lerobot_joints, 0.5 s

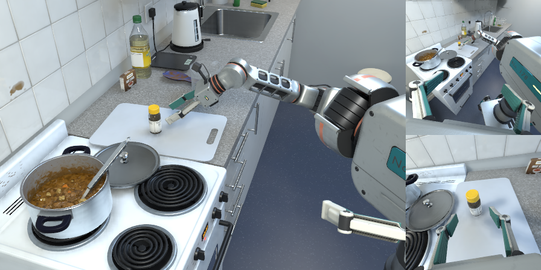R joints 131 138 -106 119 -140 71 -8, 341 -788 96, 70 -40 -59, -49 -87 0, 85. L joints 77 29 -27 118 -94 101 -49, 357 43 392, -16 -86 -48, -94 28 -18, 144. Torso joints 287. Camera 756 296 807, -36 -74 -57, -90 44 0
{"right_j1.pos": 130.6, "right_j2.pos": 137.5, "right_j3.pos": -106.4, "right_j4.pos": 119.1, "right_j5.pos": -140.0, "right_j6.pos": 70.6, "right_j7.pos": -7.6, "right_grip.pos": 59, "left_j1.pos": 77.2, "left_j2.pos": 29.3, "left_j3.pos": -26.7, "left_j4.pos": 118.3, "left_j5.pos": -93.8, "left_j6.pos": 101.3, "left_j7.pos": -48.7, "left_grip.pos": 100, "t1.pos": 287.0}

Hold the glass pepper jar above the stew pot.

{"right_j1.pos": 133.3, "right_j2.pos": 133.9, "right_j3.pos": -114.5, "right_j4.pos": 111.8, "right_j5.pos": -140.4, "right_j6.pos": 60.8, "right_j7.pos": -3.9, "right_grip.pos": 59, "left_j1.pos": 77.1, "left_j2.pos": 29.3, "left_j3.pos": -26.7, "left_j4.pos": 118.3, "left_j5.pos": -93.9, "left_j6.pos": 101.3, "left_j7.pos": -48.7, "left_grip.pos": 100, "t1.pos": 287.3}
